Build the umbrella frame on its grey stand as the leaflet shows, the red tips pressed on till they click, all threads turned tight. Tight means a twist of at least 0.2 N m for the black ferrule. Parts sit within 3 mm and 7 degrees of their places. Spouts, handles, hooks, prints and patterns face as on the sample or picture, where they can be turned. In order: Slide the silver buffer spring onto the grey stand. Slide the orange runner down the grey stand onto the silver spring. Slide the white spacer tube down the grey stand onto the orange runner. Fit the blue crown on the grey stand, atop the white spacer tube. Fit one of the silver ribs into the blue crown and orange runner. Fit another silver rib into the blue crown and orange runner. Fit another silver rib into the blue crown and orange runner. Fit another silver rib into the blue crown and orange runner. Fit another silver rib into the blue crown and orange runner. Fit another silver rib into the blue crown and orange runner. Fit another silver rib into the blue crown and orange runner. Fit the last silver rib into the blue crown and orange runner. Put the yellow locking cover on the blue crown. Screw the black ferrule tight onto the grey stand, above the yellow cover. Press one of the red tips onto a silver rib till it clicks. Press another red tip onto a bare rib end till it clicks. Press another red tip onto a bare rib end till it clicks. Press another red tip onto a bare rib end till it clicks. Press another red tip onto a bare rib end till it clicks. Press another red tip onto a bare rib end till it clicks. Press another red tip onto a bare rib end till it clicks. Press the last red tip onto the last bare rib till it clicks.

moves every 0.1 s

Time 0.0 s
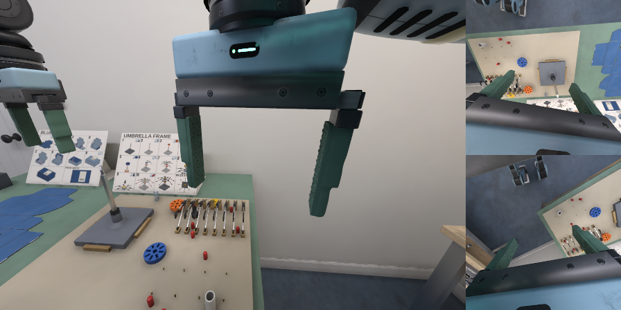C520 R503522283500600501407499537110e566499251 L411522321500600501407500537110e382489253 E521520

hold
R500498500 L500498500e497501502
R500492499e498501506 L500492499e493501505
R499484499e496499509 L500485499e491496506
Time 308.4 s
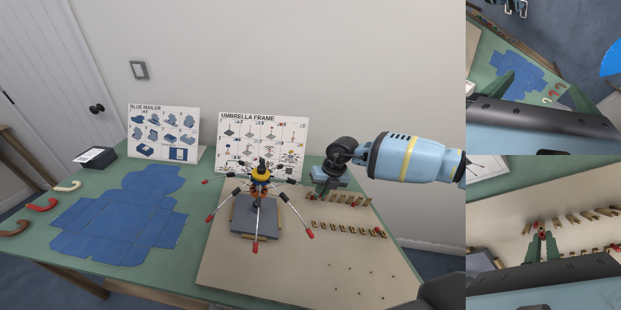C536 R584621348501600500599499484012e624544287 L371518270500600501402500479110e370500202 E488536

hold
hold
hold
hold
R500488498500499500494
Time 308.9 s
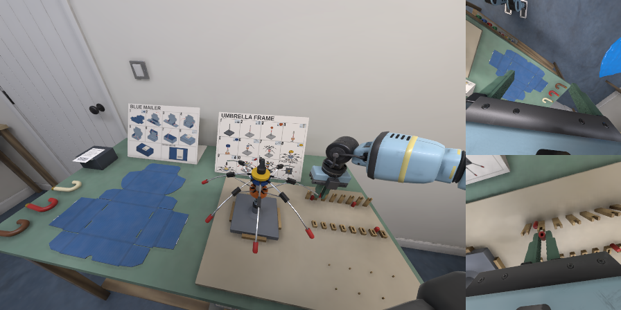C536 R584621348501600500599499484012e624544287 L371518270500600501402500479110e370500202 E488536

R499476495500496500494
R495473490500484499494
R492477484499471498500
R491481482499462498500e504493495
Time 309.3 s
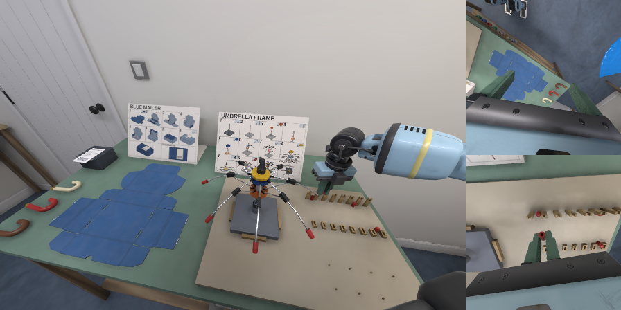C536 R582612345502600500600498501011e626541284 L371518270500600501402500479110e370500202 E488536

R490485481498458498500e504491494
R489487480498458498500
R489486481498458498500
R490488480497458498500
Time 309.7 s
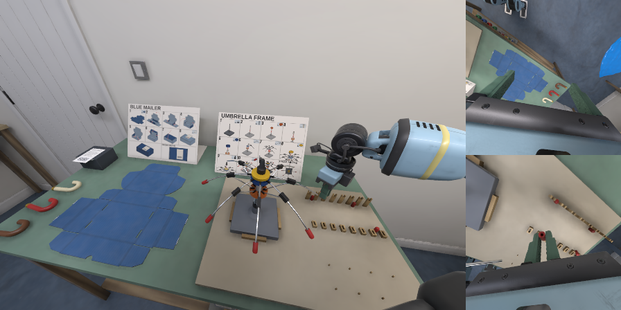C536 R578605336505600500580496560011e628539281 L371518270500600501402500479110e370500202 E488536

R489486481497458498500
R489488482496461498500
R489490485496466499500e499494502
R488494491498478499500e496493504
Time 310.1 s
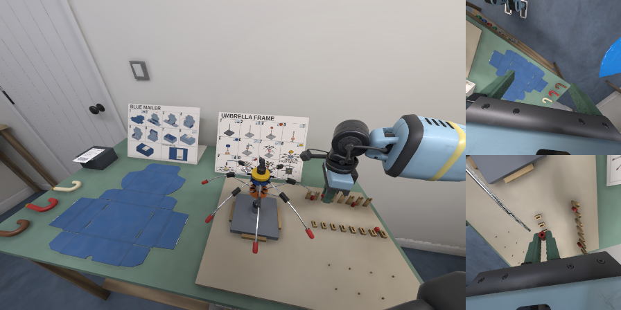C536 R573599328508600499531498595011e628537281 L371518270500600501402500479110e370500202 E488536

R488498497499490500500e494496507
R493500500499497500500e496498505
hold
hold
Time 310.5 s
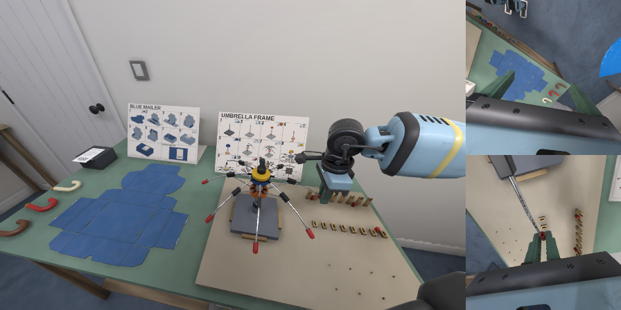C536 R569598327509600499517500599011e626536283 L371518270500600501402500479110e370500201 E488536

hold
hold
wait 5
R497497500
R494494500
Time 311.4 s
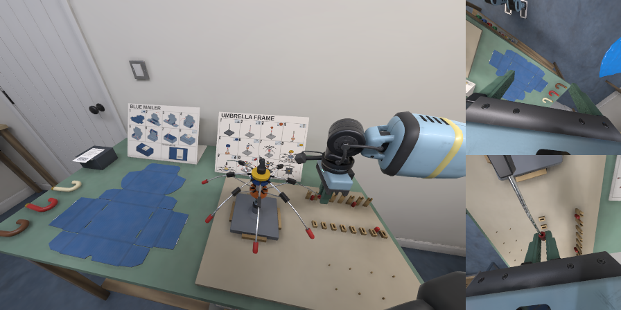C536 R569598327509600499517500599011e626535283 L371518270500600501402500479110e370500202 E488536

R492493500
R493495499
R495497499500499501500
hold
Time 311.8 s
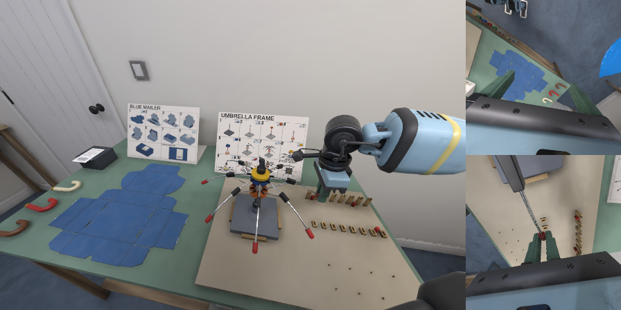C536 R566596326509600499517500599011e624534284 L371518270500600501402500479110e370500201 E488536

hold
R496498501
R495497501
hold
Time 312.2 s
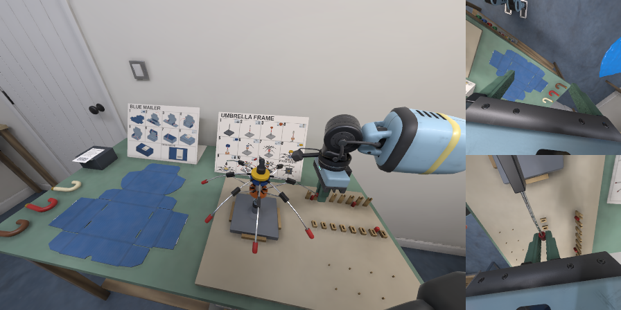C536 R566596326509600498516500599011e624534285 L371518270500600501402500479110e370500202 E488536

hold
hold
R495497501
R494497501
R494497501
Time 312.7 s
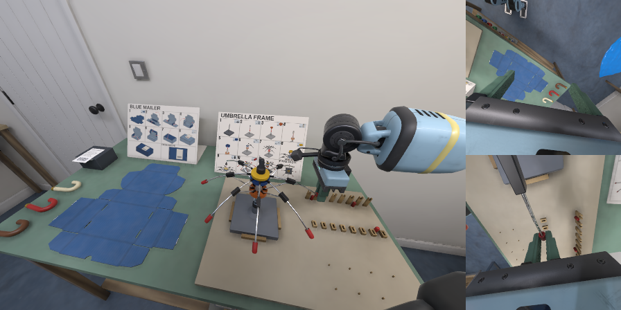C536 R565595327509600498516500599011e624534285 L371518270500600501402500479110e370500202 E488536

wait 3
R496498501
hold
R496498500
R496498500
hold
hold
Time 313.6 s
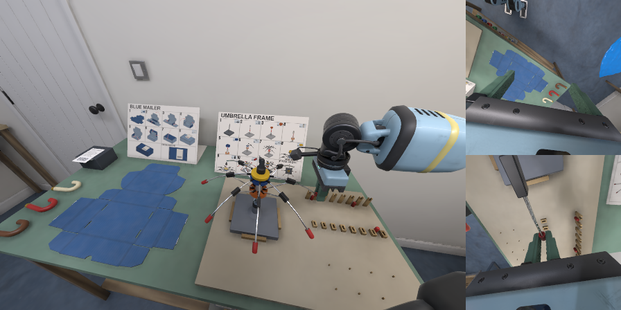C536 R565595327509600498516500599011e623534285 L371518270500600501402500479110e370500202 E488536

R495498501
hold
R495497501
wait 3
R497501500
R499503500
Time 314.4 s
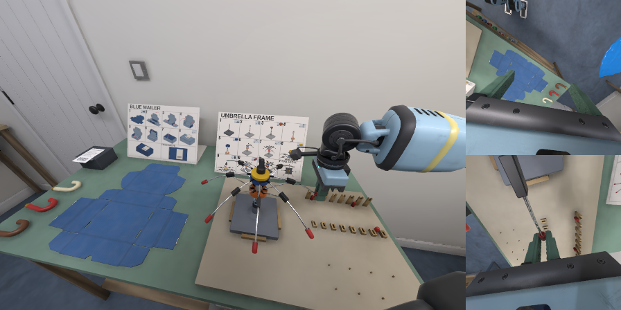C536 R565595327509600499516500599011e623534285 L371518270500600501402500479110e370500202 E488536

hold
hold
hold
R500500500500500500518
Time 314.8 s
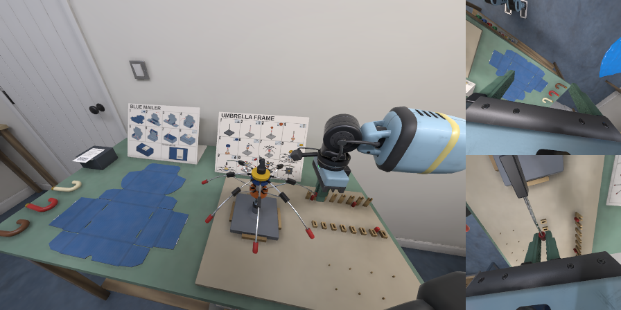C536 R565595327509600499516500599013e624534285 L371518270500600501402500479110e370500202 E488536

hold
hold
hold
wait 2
R499483500
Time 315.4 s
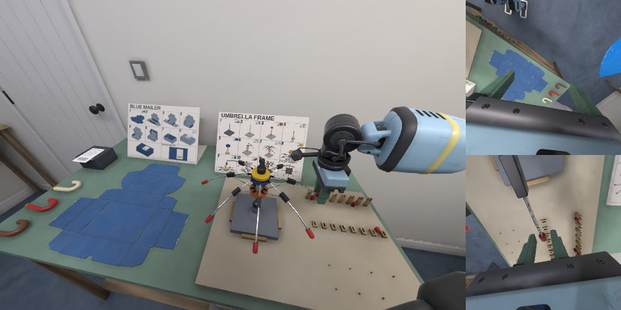C536 R565595327509600499516500599029e624534285 L371518270500600501402500479110e370500202 E488536

R502471500500500500493
R521486497500497499500
R542510495500494497500
R553525494500493497500e525518468
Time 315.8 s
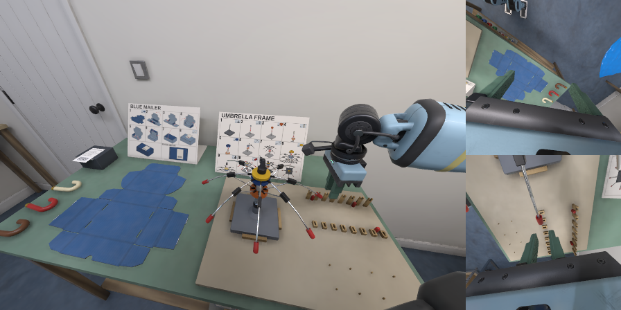C536 R575591325511599499512499599022e629536279 L371518270500600501402500479110e371500202 E488536

R554529494500493497500e525519466
R553529493500492496500e522519465
R552529493500492496500
R553529494501493496500
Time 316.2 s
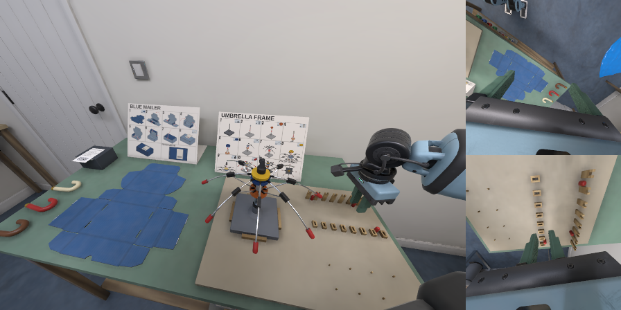C536 R595602323515599500502499600022e639544263 L371518270500600501402500479110e370500201 E488536

R552530494500494496500
R545527494500494497500
R535523496500495498500
R521518498
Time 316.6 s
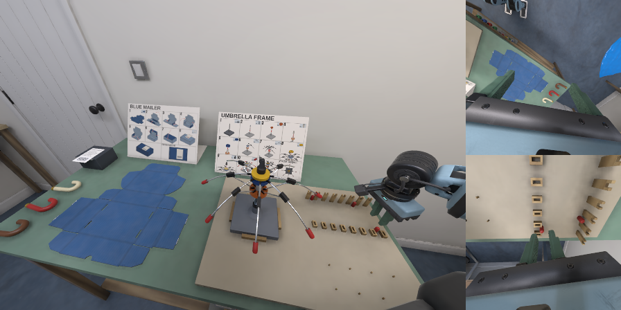C536 R618615320520598502491500600022e643549252 L371518270500600501402500479110e370500202 E488536

R509514500500499499500
R502507500
R500502500
hold
hold
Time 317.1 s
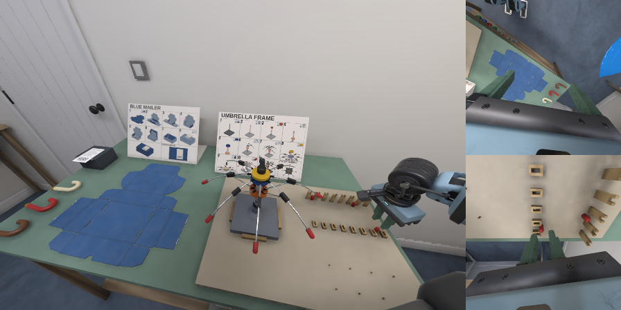C536 R620619319521598502490500600022e643549251 L371518270500600501402500479110e370500202 E488536

hold
R501502498500510500500
R503506497500518500500
R504512498500514500500
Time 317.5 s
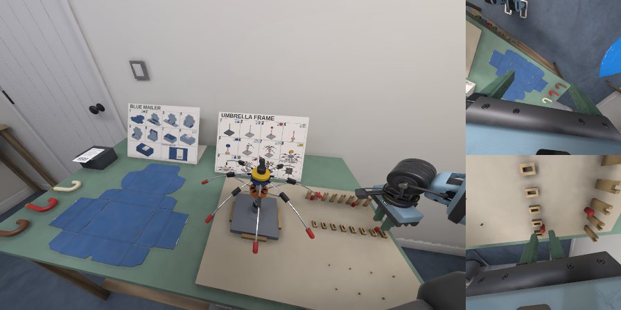C536 R621620319521598499504500600022e643549252 L371518270500600501402500479110e370500202 E488536

R504517499
R503515499
R502510500
R501507500
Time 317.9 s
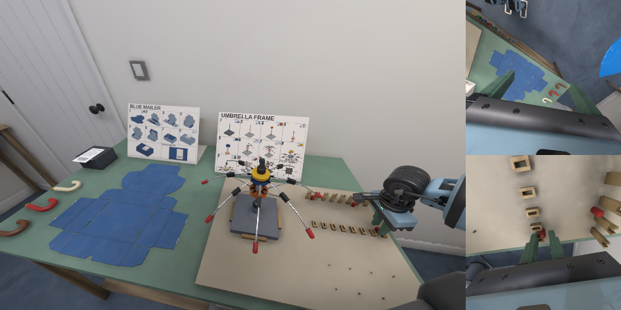C536 R622626318521598498508500600022e643550253 L371518270500600501402500479110e370500202 E488536

R501505500500500500497
R501502500500500500496
R500500500500500500497
hold
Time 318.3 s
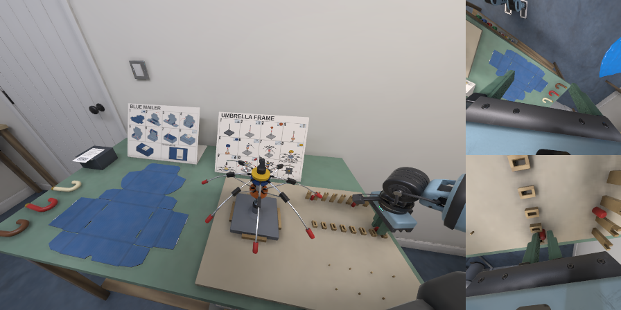C536 R623628318521598498508500600016e643550253 L371518270500600501402500479110e370500202 E488536

R500500500500500500497
hold
R500500500500500500497
hold
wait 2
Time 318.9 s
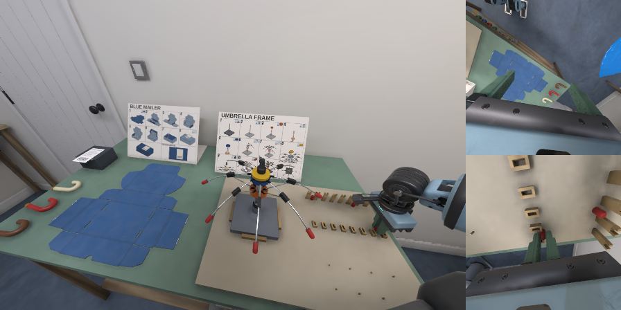C536 R623628318521598498508500600012e643550253 L371518270500600501402500479110e370500202 E488536

R497488502499496501500
R491477506498490502500
R480480514497478503500
R469490520495467505500
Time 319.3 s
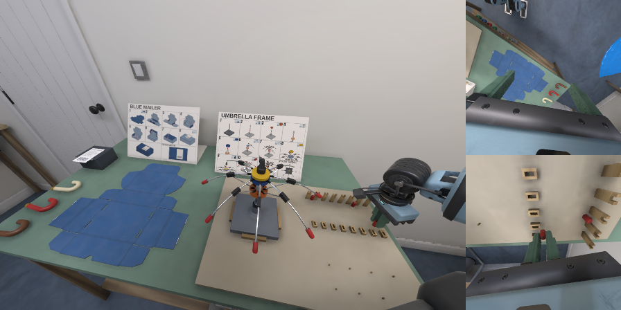C536 R618621321518598499491502600012e642549256 L371518270500600501402500479110e370500202 E488536

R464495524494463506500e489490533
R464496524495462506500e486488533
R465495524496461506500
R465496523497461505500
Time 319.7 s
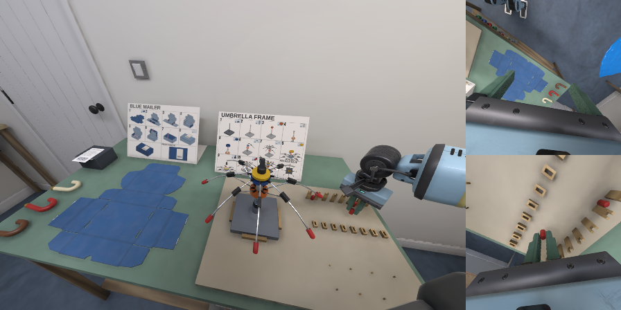C536 R602618332510599499437507578012e636544269 L371518269500600501402500479110e370500201 E488536

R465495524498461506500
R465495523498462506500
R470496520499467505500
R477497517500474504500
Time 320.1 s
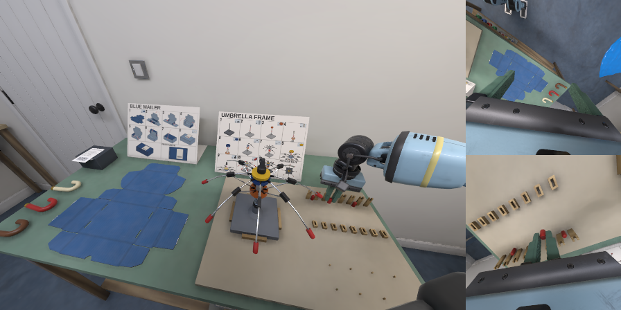C536 R588616342502600500405502532012e628542281 L371518269500600501402500479110e371500201 E488536

R486499513501484502500e489496513
R494501511501492501500
R499501507
R500501502
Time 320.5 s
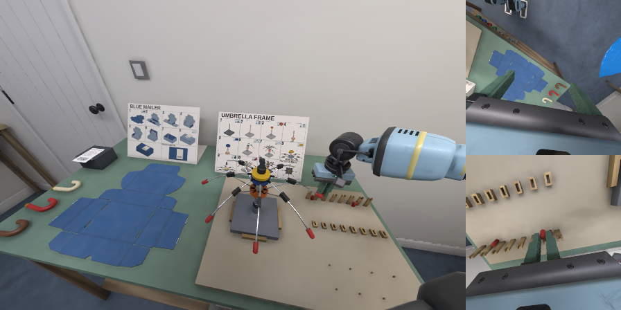C536 R584617347500600500401500517012e625541285 L371518269500600501402500479110e370500201 E488536

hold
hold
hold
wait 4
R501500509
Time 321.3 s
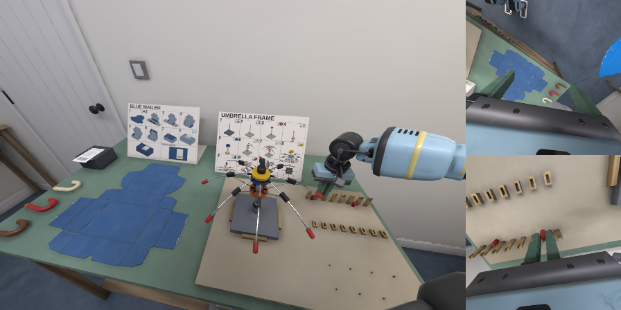C536 R584617347500600501401500517012e625541285 L371518269500600501402500479110e370500202 E488536

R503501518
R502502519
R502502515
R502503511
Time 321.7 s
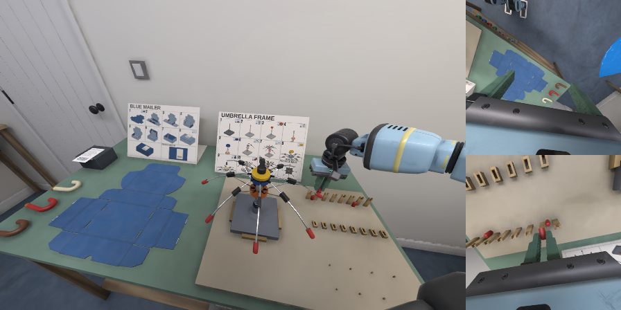C536 R585617355500600500401500517012e621541289 L371518269500600501402500479110e370500201 E488536

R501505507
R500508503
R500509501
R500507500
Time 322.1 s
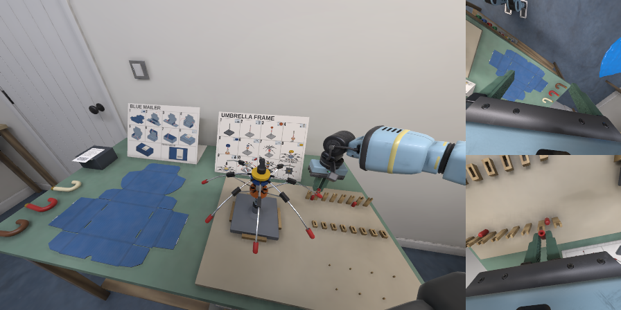C536 R586620356500600500401500517012e619543291 L371518269500600501402500479110e370500201 E488536

hold
hold
hold
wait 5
R500487502500500500494
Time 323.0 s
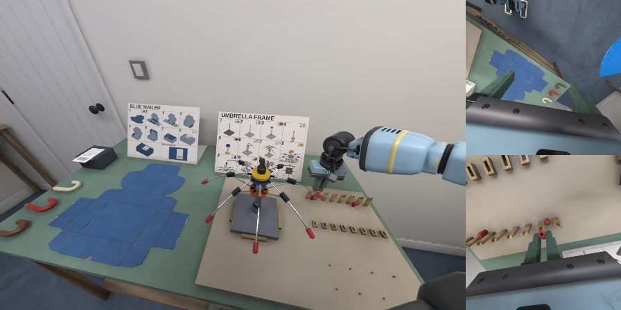C536 R586620356501600500401500517012e619543291 L371518269500600501402500479110e370500201 E488536

R497474504500503500494
R487469508503514497494e492485506
R476472511505525494500e484483512
R466473513507534493500e477483516
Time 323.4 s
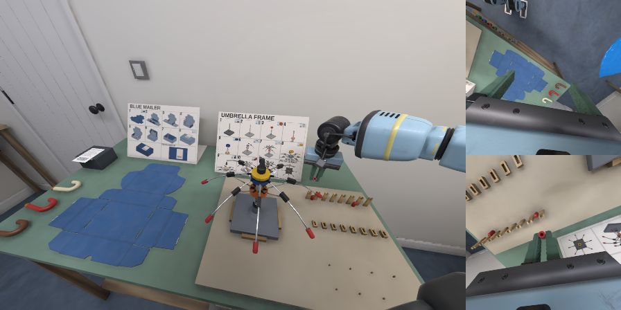C536 R578607360507600505410504543011e616537293 L371518269500600501402500479110e370500202 E488536

R462474514509538494500e472482518
R465477512510534495500
R472483508508528496500
R479490503505517498500
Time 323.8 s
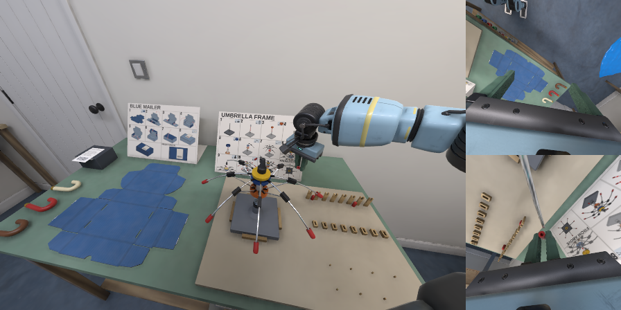C536 R565598364517598512437502577011e605530300 L371517269500600501402500479110e371500201 E488536

R486496498503507500500
R493500497501502500500
hold
hold
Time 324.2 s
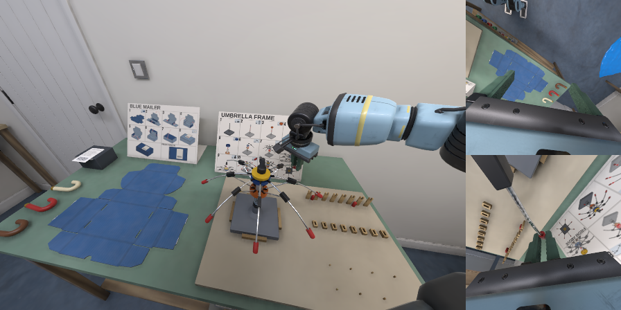C536 R561597364518597513442500581011e602529301 L371517269500600501402500479110e371500201 E488536

hold
hold
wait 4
R498496497
R496492495501501500500
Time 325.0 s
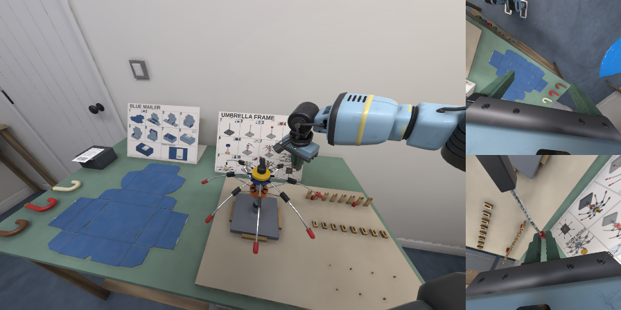C536 R561596363518597513442500581011e602529301 L371517269500600501402500479110e370500201 E488536

R494492495
R495494496
R495495496
R494495495
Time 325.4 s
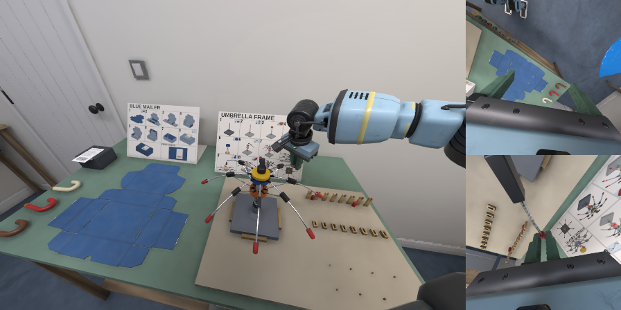C536 R559594361519597514443499582011e602528300 L371517269500600501402500479110e370500201 E488536

R493494494
R492493494
R493495495
hold
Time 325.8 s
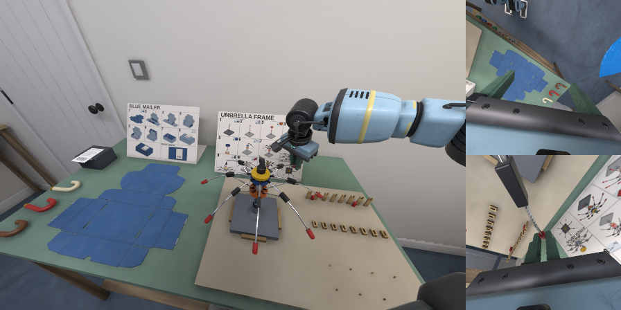C536 R558594360519597514443499582011e602527300 L371517269500600501402500479110e370500201 E488536

R494496496499499501500
hold
hold
R493495496
R492495496
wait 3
R494497497
R495500499
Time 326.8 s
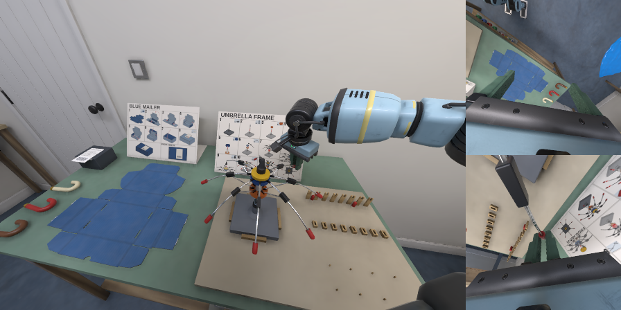C536 R558594360520597514443500582011e602527300 L371517269500600501402500479110e370500201 E488536

R497501500
R499503501
hold
hold
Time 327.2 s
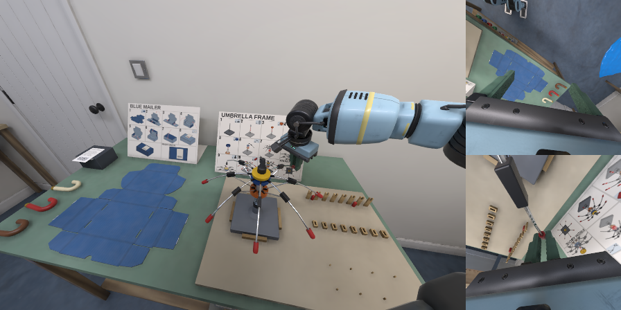C536 R558594361519597513442500582011e602528301 L371517269500600501402500479110e370500201 E488536

hold
R501500500500500500518
R501499501
hold
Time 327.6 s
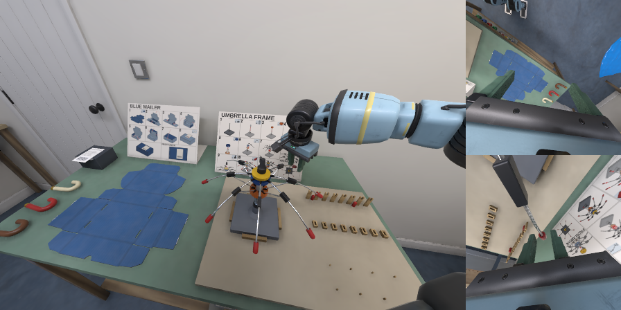C536 R559594361518597513442500582029e602528300 L371517269500600501402500479110e370500201 E488536

hold
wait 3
R497483497
R499470494500502501500e504485493
R518475491500512507500e521490484
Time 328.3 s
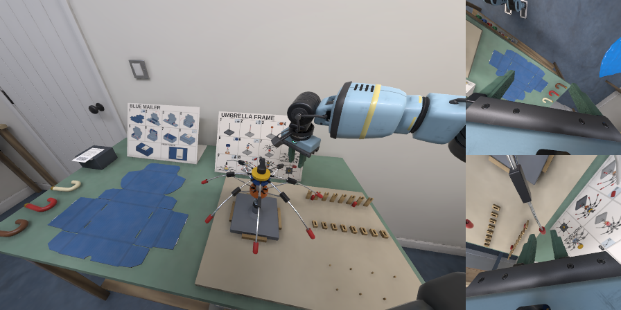C536 R558588360518597514443499582029e603525299 L371517269500600501402500479110e370500201 E488536

R538493488500522514493
R544518488498527517500
R538537491497529518500
R529548493495529517500
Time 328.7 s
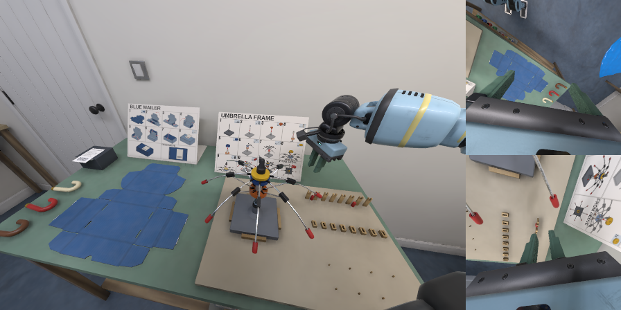C536 R574594355498600508479492597022e619532289 L371518270500600501402500479110e370500202 E488536

R524550494494527516500
R519544495495521512500
R514535497496516509500
R506524499498509505500e503506497
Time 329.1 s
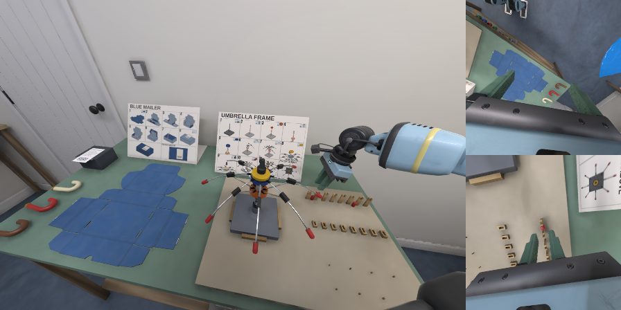C536 R583613353481598504514499599022e626542283 L371518270500600501402500479110e370500202 E488536

R501516499499503502500
R498507500
R499503500500500500500
hold
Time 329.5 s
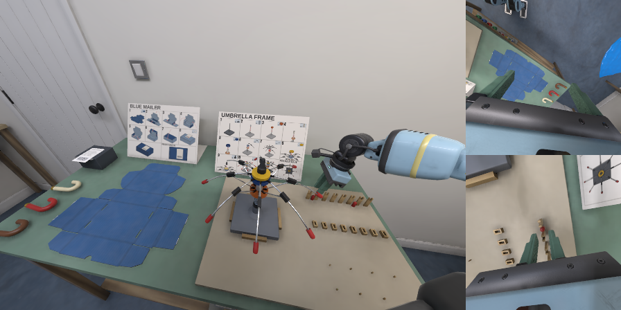C536 R583617352479598504517500599022e626542284 L371517269500600501402500479110e371500201 E488536

hold
hold
hold
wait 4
R500507500
